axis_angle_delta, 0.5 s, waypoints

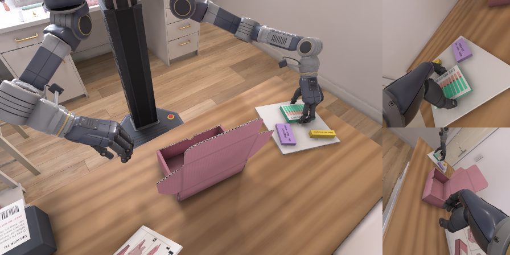R 572 -219 153, 22 12 -97, 27 95 18, 26, tips 15 26 124, 22 67 125, 5 67 125, -13 68 121, -28 70 109. L 602 451 22, 1 0 -100, -95 31 0, 75, tips 15 -2 125, 24 -92 126, 6 -92 125, -10 -40 60, -21 -40 54. Base. Camera 930 -204 639, -55 31 -77, 46 89 2

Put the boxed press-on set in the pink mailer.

right position: 0.0 0.0 0.0; gripper: 2.6; thumb: 0.0 0.0 0.0; middle: 0.0 -0.1 0.0; ring: 0.0 0.0 0.0; little: 0.0 0.0 0.0
left position: 0.0 -0.9 5.0; rotation: -0.04 0.34 0.94 0.5; gripper: 6.0; thumb: 0.0 -1.1 0.1; index: 0.0 0.5 0.0; middle: 0.0 0.8 0.0; ring: 0.0 -0.1 -0.3; little: 0.0 -0.1 -0.3
base: 0.0 0.0 0.0
